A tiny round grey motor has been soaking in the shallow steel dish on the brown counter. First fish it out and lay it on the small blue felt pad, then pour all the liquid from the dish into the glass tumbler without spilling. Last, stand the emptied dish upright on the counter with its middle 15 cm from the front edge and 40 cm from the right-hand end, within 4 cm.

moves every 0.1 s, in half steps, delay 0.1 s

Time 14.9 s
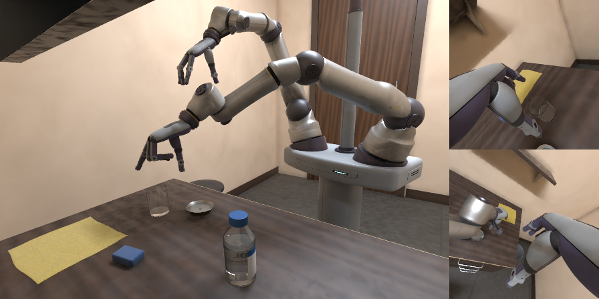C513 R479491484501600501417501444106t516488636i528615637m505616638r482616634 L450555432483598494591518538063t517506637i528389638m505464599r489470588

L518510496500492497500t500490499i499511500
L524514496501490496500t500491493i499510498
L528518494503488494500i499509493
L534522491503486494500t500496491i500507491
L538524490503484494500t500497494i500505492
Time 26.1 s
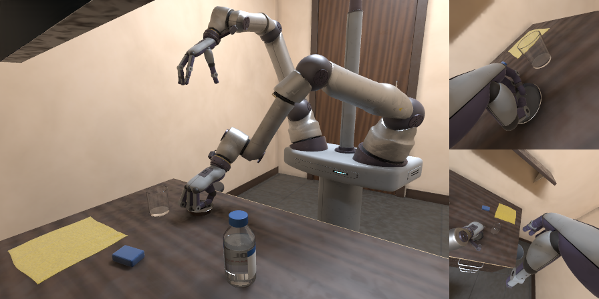C513 R479491484501600501417501444106t516488636i528615637m505616638r482616634 L475591428491599493576512564000t517459613i524439614m506464599r489470588

hold
L501504501
hold
L500506500
hold
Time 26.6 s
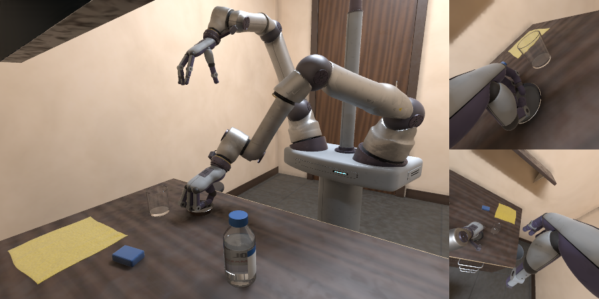C513 R479491484501600501417501444106t516488636i528615637m506616638r482616634 L475591428490599493576512564000t517458613i524439614m505464598r489470588

Lt500501500
hold
Lt501498501i500502501
Lt500496501i499504501
Lt500496500i499505500
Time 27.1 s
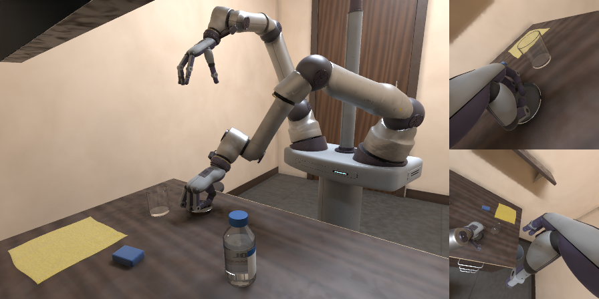C513 R479491484501600501417501444106t516488636i528615637m506616638r482616634 L475591428490599493576512564000t517458613i524441615m506464599r489470588

Lt500500499i500501499
Lt501498498i500503498m500501496r500501497
Lm500502495r500502495
Li500503498m500502495r500501495
Lm500502495r500501495
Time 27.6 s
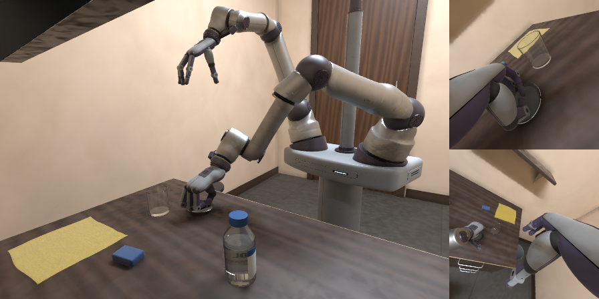C513 R479491484501600501417501444106t516488636i528615637m505616638r482616634 L475591428490599493576512564000t517458613i524441614m506465594r489471583

Lm500502495r500501496
Lm500501495r500500496
hold
L501502501
L501496501
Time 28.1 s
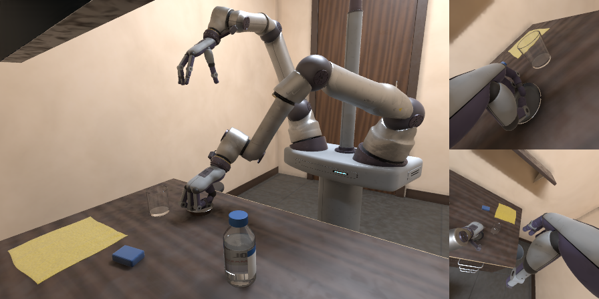C513 R479491484501600501417501444106t516488636i528615637m505616638r482616634 L475591428490599493576512564000t517458613i524441614m505467588r489471578

L500486500m500500499r500500499
L500466500
L499450496
L489444477497502503500
L474450455494504506500
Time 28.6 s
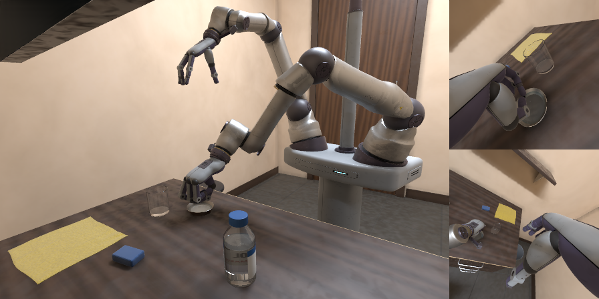C513 R479491484501600501417501444106t516488636i528615637m506616638r482616634 L473580424489599491577514563000t517458613i524441614m505467587r489471577

L465470434493506510500
L457490418493510513500
L453500411492510514500
L453500411490510516500
L453500411490510516500
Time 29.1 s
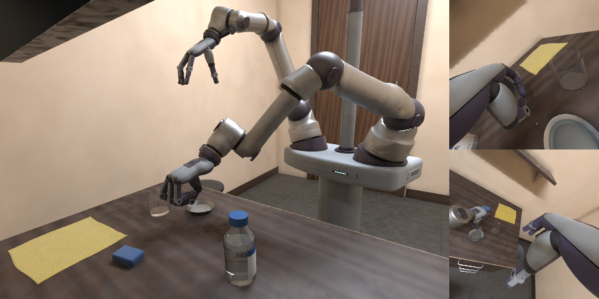C513 R479491484501600500417501444106t516488636i528615637m505616638r482616634 L462577404478597486579526556000t517458613i524441614m505467587r489471577

L453502414490510513500
L452502412489510514500
L452502412490510516500
L457514421492510514500
L465526434493508513500
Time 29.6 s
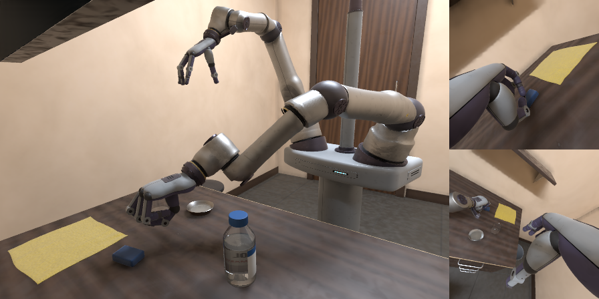C513 R479491484500600500417501444106t516488636i528615637m505616638r482616634 L449578381466592480580540545000t517458613i524441614m506467587r489471577

L477536460
L489536483499502504500
L494522497
hold
hold
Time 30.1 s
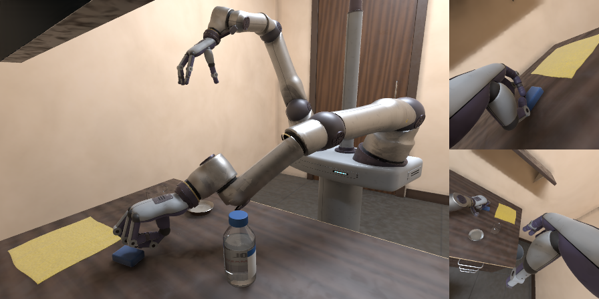C513 R479491484501600501417501444106t516488636i528615637m505616638r482616634 L446585375462590479579543543000t517458613i524441614m506467587r489471577

L500502500
hold
hold
hold
L499500501
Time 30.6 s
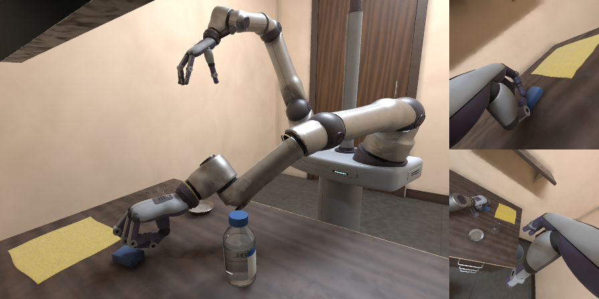C513 R479491484501600501417501444106t516488636i528615637m506616638r482616634 L446585375462590479579543543000t517458613i524441614m505467587r489471577

L499500504
L497500506499500501500
hold
L500502500
L500504500
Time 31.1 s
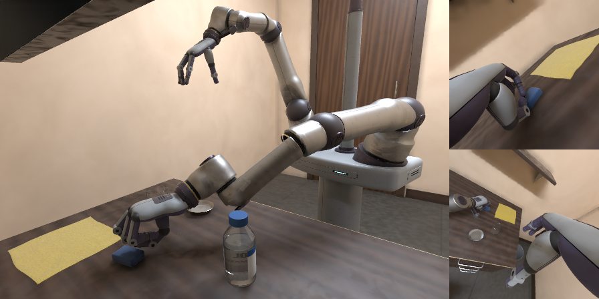C513 R479491484501600501417501444106t516488636i528615637m505616638r482616634 L446585376461590479579544543000t517458613i524441614m505467587r489471577

L500506500
L500506500
hold
L500504500
L500504500
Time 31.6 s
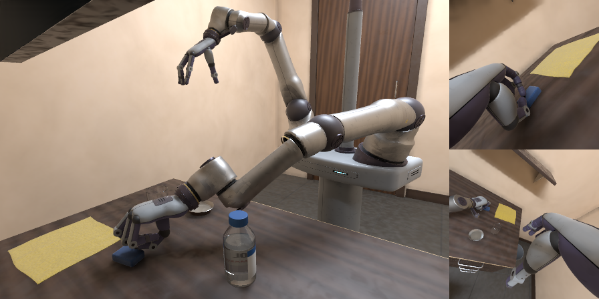C513 R479491484501600501417501444106t516488636i528615637m506616638r482616634 L446586376461590479579544543000t517458613i524441614m506467587r489471577

L500506500
hold
L500504500
L500504500
L500506500
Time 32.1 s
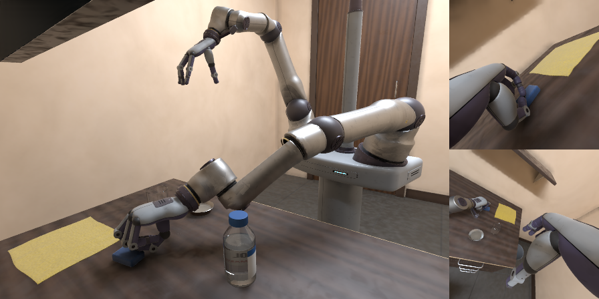C513 R479491484501600501417501444106t516488636i528615637m505616638r482616634 L446587376461590479579544543000t517458613i524441614m506467587r489471577

L500506500
L500506500
L500506500
L500500500
hold
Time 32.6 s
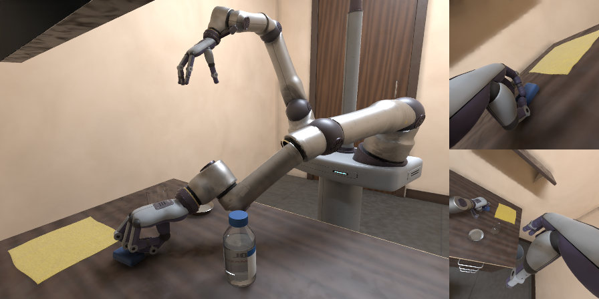C513 R479491484501600501417501444106t516488636i528615637m505616638r482616634 L446588376461590479579544543000t517458613i524441614m506467587r489471577

hold
hold
hold
hold
L500500500
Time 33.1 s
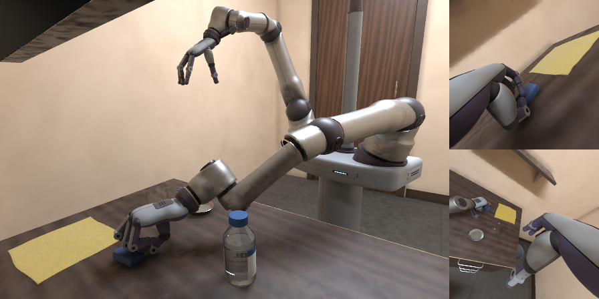C513 R479491484501600501417501444106t516488636i528615637m505616638r482616634 L446588376461590479579544543000t517458613i524441614m505467587r489471577

Lt500499499i500501499m500500503r500500503
Lt500501500i500497499m500498508r500499508
Lt500503501i500495500m500497510r500498509
Lt500503500m500497508r500498507
Lt500503500r500499504
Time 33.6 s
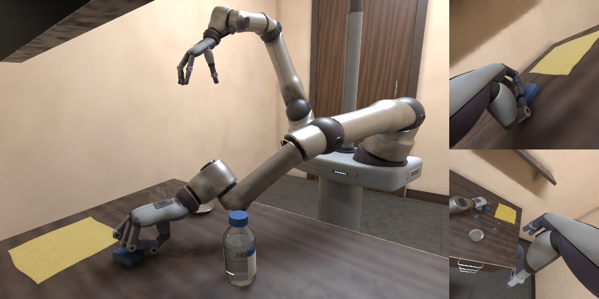C513 R479491484501600501417501444106t516488636i528615637m506616638r482616634 L446588376461590479579544543000t517460613i524437614m506464597r489470586

hold
hold
Lt500501501
L501498501
L501492501
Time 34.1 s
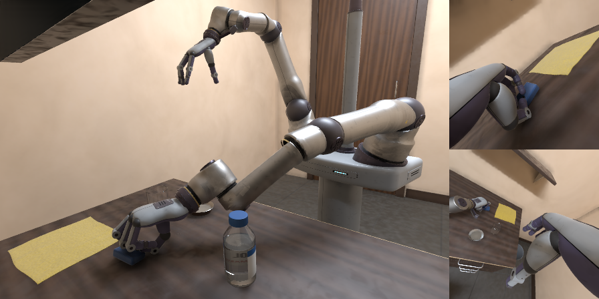C513 R479491484501600501417501444106t516488636i528615637m505616638r482616634 L446588376461590479579544543000t517462613i524436614m506463598r489469588

L504484501
L506476503
L508468503t500499500
L510466504
L510468504
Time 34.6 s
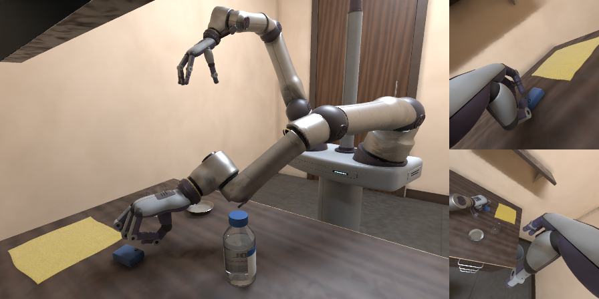C513 R479491484501600501417501444106t516488636i528615637m506616638r482616634 L448581377461590479579544543000t517461613i524436614m506463598r489469588

L507472504
hold
L501496501
hold
hold
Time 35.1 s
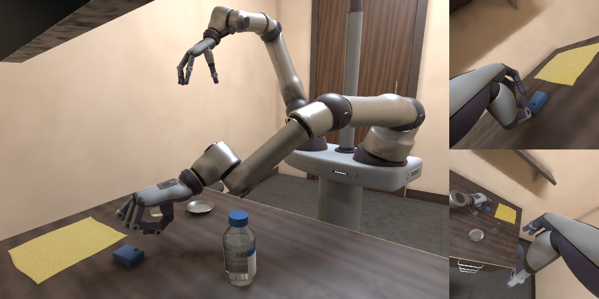C513 R479491484501600501417501444106t516488636i528615637m506616638r482616634 L449577378461590479579544543000t517461613i524436614m505463598r489469588

hold
Rr500498500
Rr502477502
Rr505442490
Rr506427466
